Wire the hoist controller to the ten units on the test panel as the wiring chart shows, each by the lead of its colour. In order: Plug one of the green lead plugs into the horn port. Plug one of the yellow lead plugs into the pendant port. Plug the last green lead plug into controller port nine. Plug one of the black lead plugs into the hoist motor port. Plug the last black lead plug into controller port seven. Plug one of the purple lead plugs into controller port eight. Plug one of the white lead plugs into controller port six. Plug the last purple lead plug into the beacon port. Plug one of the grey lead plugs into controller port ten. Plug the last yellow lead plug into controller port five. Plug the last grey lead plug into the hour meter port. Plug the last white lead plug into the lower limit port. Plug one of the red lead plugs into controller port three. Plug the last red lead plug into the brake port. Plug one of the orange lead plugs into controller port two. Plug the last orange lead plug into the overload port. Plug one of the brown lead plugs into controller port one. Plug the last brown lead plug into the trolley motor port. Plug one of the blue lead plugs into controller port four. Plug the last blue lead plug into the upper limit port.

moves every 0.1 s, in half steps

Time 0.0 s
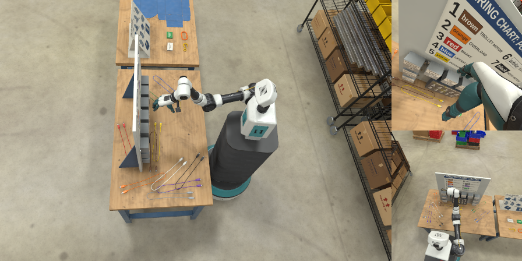C562 R494870474500600500400500507096t515488623i521606624m504606625r487607622l472604602e566880500

R502496498
hold
R502496500500502502500
R500494504498504502500
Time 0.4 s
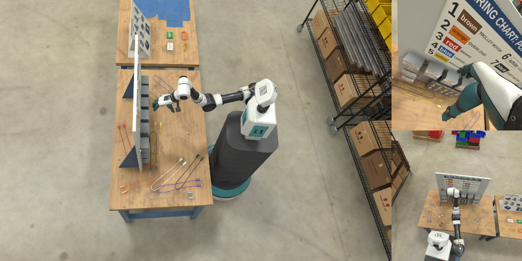C562 R494870474499600500400499508096t515488623i521606624m504606625r487607622l472604602e566880500

R496490508496508504500
R494486514494512506500
R492484518494514506500
R488482522492518508500
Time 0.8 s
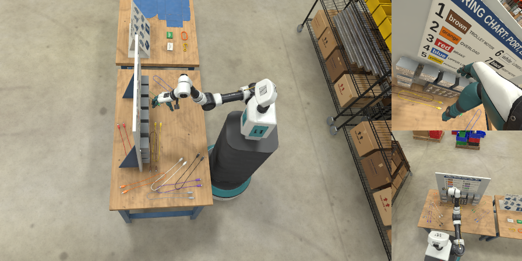C562 R492867478495600496401496517096t515488623i521606624m504606625r487607622l472604602e565880502

R486478528490522510500
R486474532488524512500
R484470536486526514500
R482466542486530516500
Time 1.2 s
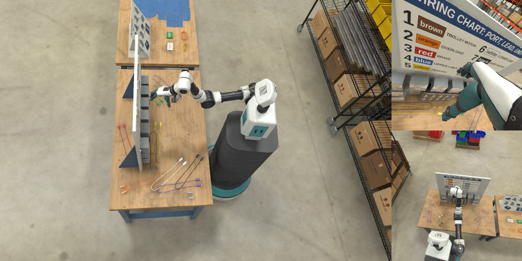C562 R488863484487599489406491532096t515488623i521606624m504606625r487607622l472604602e564879505

R482462546484532518500
R482460552480534520500
R482456556478536522500
R482452562478538524500
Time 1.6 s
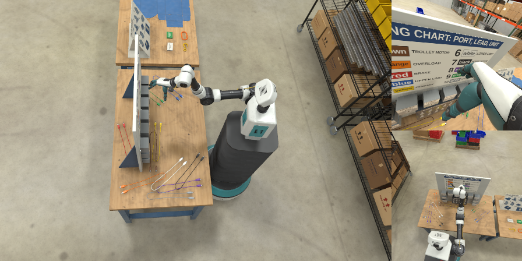C562 R483854497466592481421484559096t515488623i521606624m504606625r487607622l472604602e563878511

R484446568476540526500
R488442572474540528500
R490436578472542532500
R494434582472542534500
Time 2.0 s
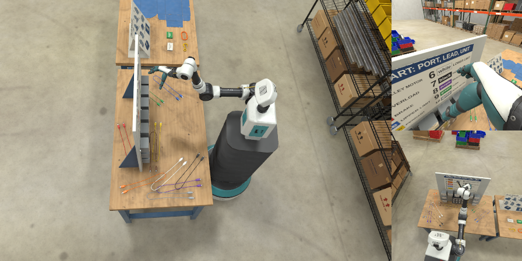C562 R479841513442578477446484583096t515488623i521606624m504606625r487607622l472604602e562876518

R500428588470542538500
R506424594468542540500
R512420596468542544500
R520418598468540546500
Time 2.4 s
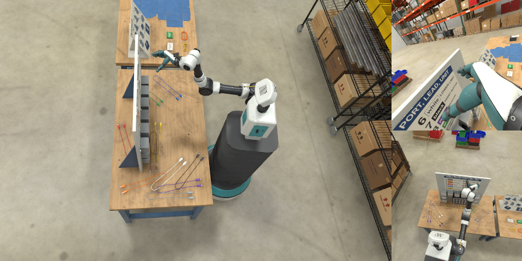C562 R479825534416552484477493597096t515488623i521606624m504606625r487607622l472604602e562874527

R528416600466540550500
R538414604466540554500
R548410610466538558500
R562408620470538562500
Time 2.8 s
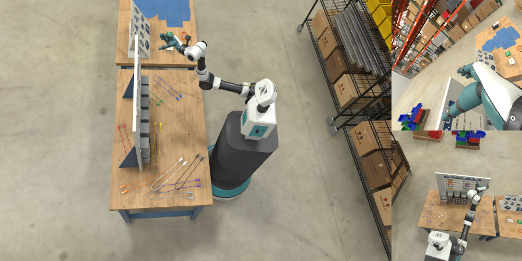C562 R487805558401512502504515599096t515488623i521606624m504606625r487607622l472604602e563872537

R581404640476540568500
R591414654492540562500
R591436656516538542500
R579466642540536514500
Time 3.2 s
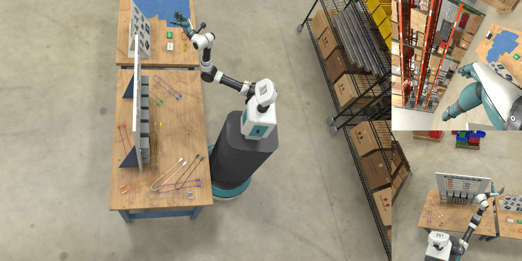C562 R505789591407475528524517595096t515488623i521606624m504606625r487607622l472604602e568872554

R570482624556536492500
R566488604562538480500
R570486590566540474500
R574482574566542470500
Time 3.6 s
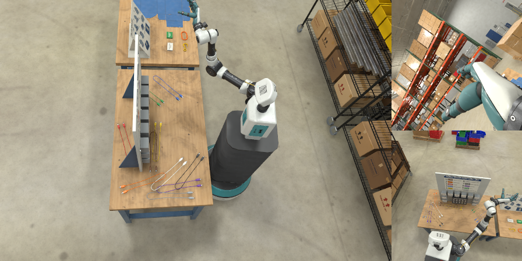C562 R519787614413474541548470582096t515488623i521606624m504606625r487607622l472604602e579881574

R576478558566544468500
R572476542566544466500
R568476530566546466500
R562482520564546464500
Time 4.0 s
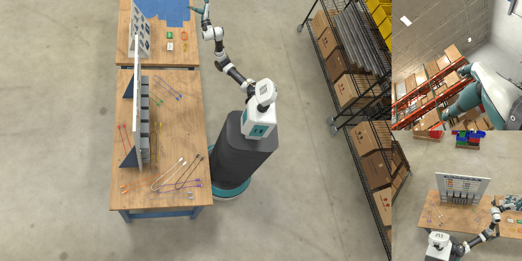C562 R534783623422472556555426539096t515488623i521606624m504606625r487607622l472604602e596885589

R552492514558544464500
R542506516548542464500
R534518520540540462500
R526524522532538464500
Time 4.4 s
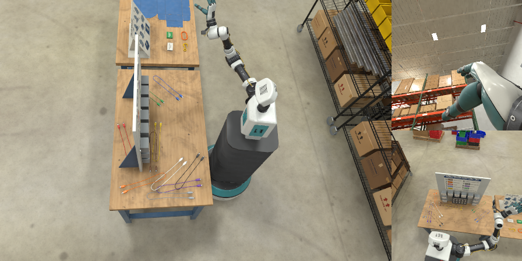C562 R543785628433471568536407496096t515488623i521606624m504606625r487607622l472604602e616884600

R520524520530536464500
R516522514530536464500
R514516506528534466500
R510512498530532466500
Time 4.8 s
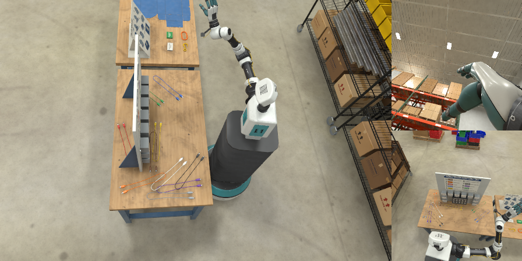C562 R546790632445471578508405470096t515488623i521606624m504606625r487607622l472604602e634878605

R504510492530528466500
R498506486530526468500
R494504482530526468500
R488502476530524468500
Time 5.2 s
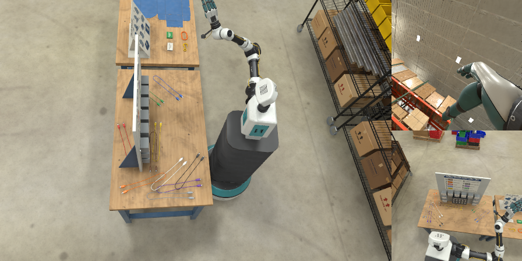C562 R547792629453465581478416451096t515488623i521606624m504606625r487607622l472604602e647865606

R484502472530522470500e536434488
R480504470530518472500e526432486
R476504466528516472500e522432482
R474504464528516474500e516440480
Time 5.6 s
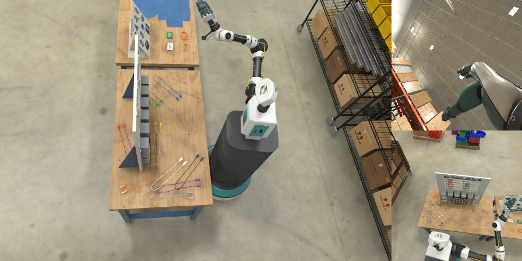C562 R543794623456457579455435439096t515488623i521606624m504606625r487607622l472604602e654851603

R474502464526514476500
R472508464526512478500
R472508464524510478500
R474510466522508480500
